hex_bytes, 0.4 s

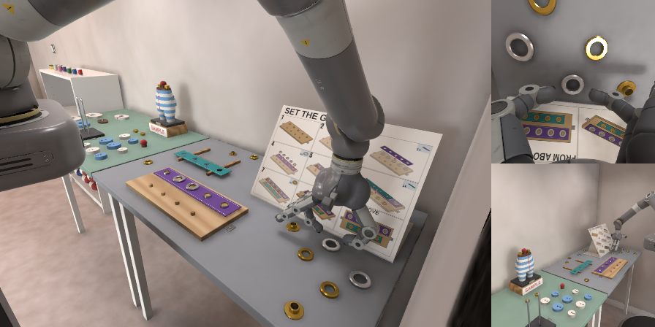R 208 402 484, 0 100 0, -79 0 62, 47, tips 0 -37 158, 30 125 157, 0 34 160, -30 125 157. Camera 435, 1 41 91, 100 -1 0

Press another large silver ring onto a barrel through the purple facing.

7E78018F7800800800B07800800800800800800800800800800800800
